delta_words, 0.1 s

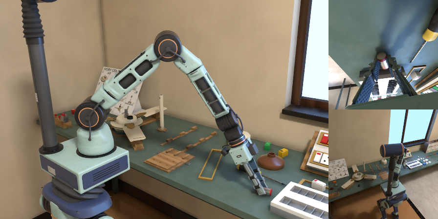R 341 663 1053, 44 87 -24, 47 0 88, 24. Base. Camera 689, -1 31 95, 100 3 0

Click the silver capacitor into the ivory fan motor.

R up 21 close 12
